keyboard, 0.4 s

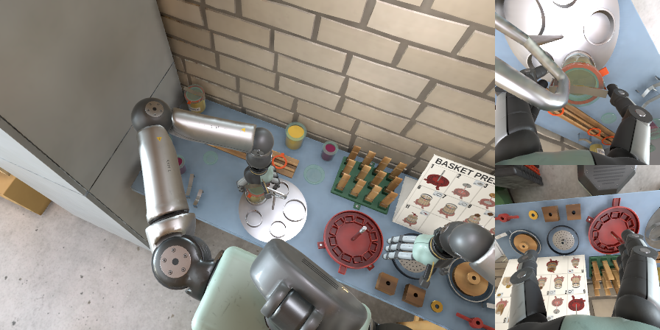R 443 1024 178, 0 100 -1, -91 0 41, 126, tips 0 -75 145, 23 74 147, 0 74 147, -23 74 147. L 21 1183 458, 0 100 0, -97 -1 -26, 94, tips 0 56 145, 23 -54 147, 0 -55 147, -23 -54 147. Base. Camera 1291, -1 91 41, 100 1 0

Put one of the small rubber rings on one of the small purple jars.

L> a15 r38 w14 e10 x1
